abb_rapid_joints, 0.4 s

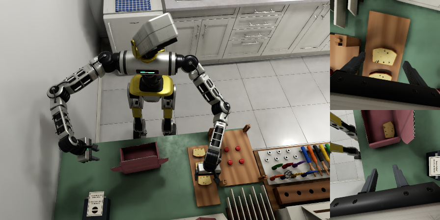R joints 83 50 -80 79 104 -88 -74, 501 -251 183, -7 33 -94, 98 21 0, 40. L joints 54 41 -49 71 54 -81 24, 580 332 74, 26 2 -97, 8 -100 0, 98. Torso joints 482. Base. Camera 833 101 1266, -49 0 -87, -3 100 1
T_ROB_R: MoveAbsJ [82.9,50.4,-80.0,79.2,103.9,-87.9,-73.7], vmax, fine, tool0;
T_ROB_R: g_MoveTo 39.7;
T_ROB_L: MoveAbsJ [54.4,40.8,-48.8,70.8,54.1,-81.4,23.9], vmax, fine, tool0;
T_ROB_L: g_MoveTo 97.9;
Set_torso [481.7];
Set_base [0.0,0.0,0.0];

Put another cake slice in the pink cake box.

T_ROB_L: MoveAbsJ [51.6,38.6,-49.5,66.5,52.3,-76.2,23.1], vmax, fine, tool0;
